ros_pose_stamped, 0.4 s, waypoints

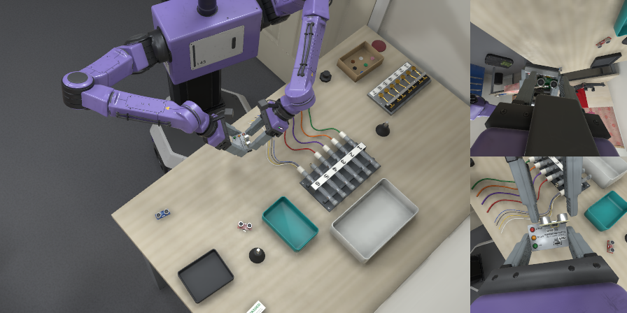R 489 -85 123, 31 65 -70, 95 -22 22, 69. L 507 -47 154, 1 -68 -73, 95 -22 22, 49. Base. Camera 1202 -474 1580, -41 22 -89, 42 91 3
right_pose: {position: {x: 0.4895, y: -0.0848, z: 0.1229}, orientation: {x: -0.693, y: -0.606, z: -0.359, w: 0.152}}
right_gripper: {position: 0.0691}
left_pose: {position: {x: 0.5072, y: -0.0471, z: 0.1541}, orientation: {x: 0.752, y: 0.546, z: -0.212, w: 0.301}}
left_gripper: {position: 0.0490}
base: {forward: 0.0000, left: 0.0000, turn_left: 0.000}

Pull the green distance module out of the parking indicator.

right_pose: {position: {x: 0.4893, y: -0.0847, z: 0.1231}, orientation: {x: -0.693, y: -0.606, z: -0.359, w: 0.152}}
right_gripper: {position: 0.0591}
left_pose: {position: {x: 0.5074, y: -0.0475, z: 0.1537}, orientation: {x: 0.752, y: 0.546, z: -0.212, w: 0.301}}
left_gripper: {position: 0.0310}
base: {forward: 0.0003, left: 0.0000, turn_left: 0.000}
